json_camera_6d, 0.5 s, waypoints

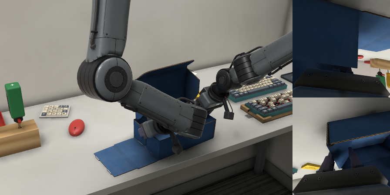R 182 66 1288, -39 60 70, -78 19 -59, 45. L -9 112 1202, -46 26 85, -82 26 -52, 2. Base. Camera 1518, 1 -88 -47
{"right": {"position": [0.182, 0.066, 1.288], "rotation": [0.484, 0.781, -0.396, -0.785, 0.186, -0.591], "gripper": 0.045}, "left": {"position": [-0.009, 0.112, 1.202], "rotation": [0.355, 0.931, -0.090, -0.816, 0.261, -0.516], "gripper": 0.002}, "base": [0.000, 0.000, 0.000]}

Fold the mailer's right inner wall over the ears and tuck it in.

{"right": {"position": [0.180, 0.082, 1.308], "rotation": [0.484, 0.782, -0.393, -0.825, 0.260, -0.501], "gripper": 0.001}, "left": {"position": [-0.007, 0.116, 1.205], "rotation": [0.357, 0.928, -0.106, -0.819, 0.256, -0.513], "gripper": 0.001}, "base": [0.000, 0.000, 0.000]}
